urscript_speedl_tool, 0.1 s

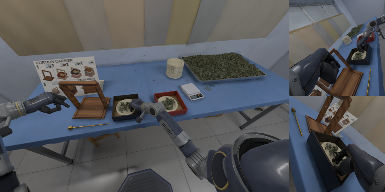R -83 600 421, -29 93 21, -71 -36 61, 8, tips 14 28 125, 24 50 126, 6 51 126, -10 41 60, -22 41 54. L -390 408 312, 36 85 39, -58 53 -62, 0, tips 21 -44 80, 17 -48 125, 6 -43 74, -10 -40 66, -22 -39 60. Base. Head -12 47. Camera 1383, 0 73 68, 100 0 0

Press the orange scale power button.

speedl(in_tool([-0.003, -0.005, 0.007, 0.26, -0.04, 0.00]), a=5) # right
rq_move(255) # right
set_thumb([0.014, 0.003, 0.004]) # right
set_index([0.000, 0.000, 0.000]) # right
set_middle([0.000, 0.000, 0.000]) # right
set_ring([0.000, 0.000, 0.000]) # right
set_little([0.000, 0.000, 0.000]) # right
speedl(in_tool([0.000, 0.000, 0.000, 0.00, 0.00, 0.00]), a=5) # left
rq_move(255) # left
set_thumb([0.000, 0.000, 0.000]) # left
set_index([0.000, 0.000, 0.000]) # left
set_middle([0.000, 0.000, 0.000]) # left
set_ring([0.000, 0.000, 0.000]) # left
set_little([0.000, 0.000, 0.000]) # left
set_base([0.000, 0.000, 0.00])
set_head([0.00, 0.00])
